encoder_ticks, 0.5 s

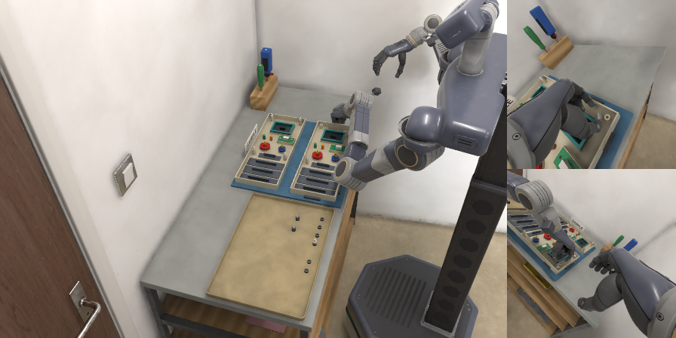R joints 89 47 -36 105 89 -108 -30, 353 -387 231, 11 22 -97, 84 50 21, 66, tips 14 6 125, 21 87 126, 4 87 125, -12 88 122, -28 89 109. L joints -20 45 -51 75 14 -69 52, 444 -226 61, -7 -22 -97, -91 42 -3, 17, tips 15 -23 124, 16 -68 125, 6 -44 74, -10 -40 66, -21 -39 60. Torso joints 589. Base. Camera -84 1281 1228, 41 -63 -66, -86 -51 -5
3060,2583,1637,3245,3059,824,1701,66,14,6,125,21,87,126,4,87,125,-12,88,122,-28,89,109,1821,2556,1466,2904,2203,1266,2639,17,15,-23,124,16,-68,125,6,-44,74,-10,-40,66,-21,-39,60,589,0,0,2048

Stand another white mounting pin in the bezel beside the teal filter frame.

3060,2583,1637,3245,3059,824,1702,66,15,6,125,21,87,126,4,87,125,-12,89,122,-27,90,109,1826,2529,1443,2866,2185,1327,2651,20,15,-22,124,15,-71,125,6,-44,75,-11,-40,66,-21,-39,60,589,0,0,2048
